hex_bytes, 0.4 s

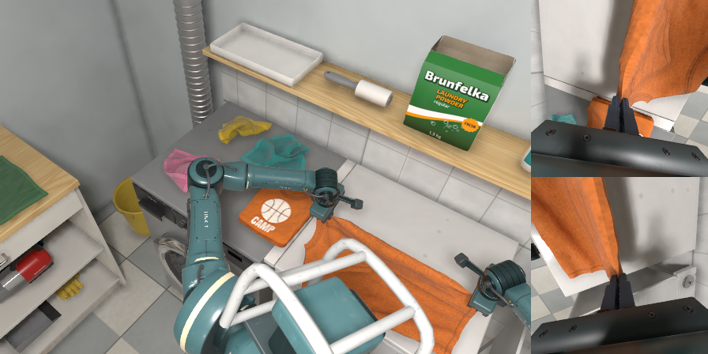R 551 988 470, 18 96 23, 57 -30 76, 3. L 198 990 734, 18 96 23, -57 29 -77, 4. Base. Camera 1998, 1 75 66, 100 -1 0

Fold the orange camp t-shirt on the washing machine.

806934A757DC7FA7FEF6E8006C7A718327F7801F73800800800
